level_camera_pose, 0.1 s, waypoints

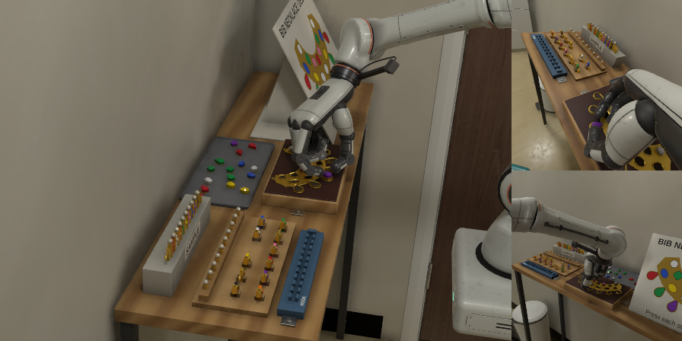R 173 795 1525, 16 94 -29, -89 1 -46, 6, tips 24 46 155, 25 87 157, 8 61 104, -14 58 91, -31 57 82. Base. Camera 1685, 2 46 89, 100 -4 0
R543699631516594471411501454006t500500500i500500500m500500500r500500500l500500500 B500500500

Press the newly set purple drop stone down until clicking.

R540697630493599493412490454006m500500501r500500501l501499501
